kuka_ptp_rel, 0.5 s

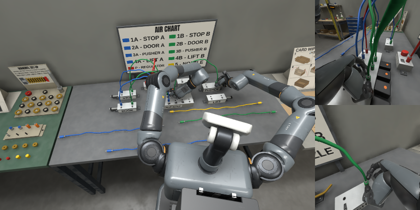R joints 102 62 -110 81 -89 26 -89, 720 -120 49, 24 61 -76, 87 -48 -10, 7, tips 16 30 107, 25 62 109, 6 45 64, -13 42 57. L joints 116 30 -125 65 -67 102 14, 582 158 46, 37 39 -84, 79 -60 7, 8, tips 18 -28 108, 25 -61 108, 6 -45 64, -14 -42 57. Torso joints 517. Base. Camera -181 122 854, 62 12 -77, 16 -99 -3

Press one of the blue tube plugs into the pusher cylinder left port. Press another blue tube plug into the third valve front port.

R: PTP_REL {A1 1.44, A2 4.73, A3 1.90, A4 0.89, A5 6.08, A6 7.48, A7 -9.82}
R: GRIP(9.8)
R: SET_thumb({thumb_x 1.0, thumb_y -0.2, thumb_z -0.1})
R: SET_middle({middle_x 0.0, middle_y 0.2, middle_z 7.3})
R: SET_ring({ring_x 0.2, ring_y -1.2, ring_z 5.2})
L: PTP_REL {A1 4.91, A2 2.06, A3 1.99, A4 7.42, A5 0.83, A6 0.33, A7 6.33}
L: GRIP(10.7)
L: SET_thumb({thumb_x -0.9, thumb_y -0.9, thumb_z 0.0})
L: SET_index({index_x -0.5, index_y 0.3, index_z 1.0})
L: SET_middle({middle_x 0.0, middle_y 0.4, middle_z 6.3})
L: SET_ring({ring_x 0.2, ring_y 1.1, ring_z 5.6})
